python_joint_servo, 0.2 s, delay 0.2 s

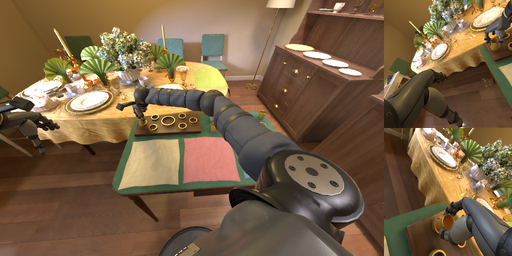R joints 81 25 -87 61 -121 55 -138, 741 -166 869, 1 0 -100, 100 4 1, 31, tips 16 22 124, 24 68 126, 6 68 125, -10 42 56, -22 41 51. L joints -55 147 51 90 95 -43 41, 640 160 1024, 0 0 -100, -97 26 0, 96, tips 15 12 123, 21 -106 124, 4 -106 125, -13 -107 122, -28 -104 102. Torso joints 643. Base. Head -38 45. Camera 114 -50 1357, 56 -43 -71, -61 -79 0
right.servo_j([1.406, 0.440, -1.520, 1.056, -2.112, 0.955, -2.411])
right.gripper.move(0.031)
right.move_thumb(0.016, 0.022, 0.124)
right.move_index(0.024, 0.068, 0.126)
right.move_middle(0.006, 0.068, 0.125)
right.move_ring(-0.010, 0.042, 0.056)
right.move_little(-0.022, 0.041, 0.051)
left.servo_j([-0.968, 2.558, 0.893, 1.574, 1.667, -0.749, 0.715])
left.gripper.move(0.096)
left.move_thumb(0.015, 0.012, 0.123)
left.move_index(0.021, -0.106, 0.124)
left.move_middle(0.004, -0.106, 0.125)
left.move_ring(-0.013, -0.107, 0.122)
left.move_little(-0.028, -0.104, 0.102)
torso.move(0.643)
base.move(0.000, 0.000, 0.000)
head.move(-0.662, 0.786)

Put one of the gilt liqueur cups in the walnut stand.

right.servo_j([1.401, 0.437, -1.522, 1.051, -2.113, 0.950, -2.412])
right.gripper.move(0.032)
right.move_thumb(0.016, 0.021, 0.124)
right.move_index(0.024, 0.070, 0.126)
right.move_middle(0.006, 0.070, 0.125)
right.move_ring(-0.011, 0.043, 0.056)
right.move_little(-0.021, 0.041, 0.051)
left.servo_j([-0.968, 2.559, 0.894, 1.573, 1.668, -0.749, 0.714])
